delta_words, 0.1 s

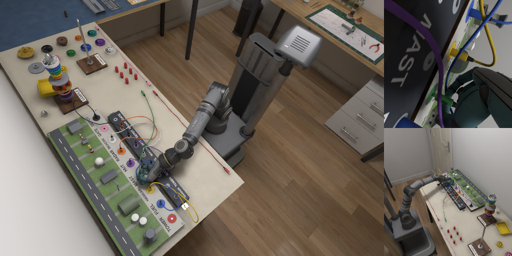R -97 937 361, -85 50 19, -21 2 -98, 2, tips 14 29 90, 17 48 92, 5 38 53. Base. Camera 987, 11 84 53, 99 -13 0

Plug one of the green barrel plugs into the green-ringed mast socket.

R left 3 down 4 near 2 tipaway 0 close 2t501508496i501491496m500500500
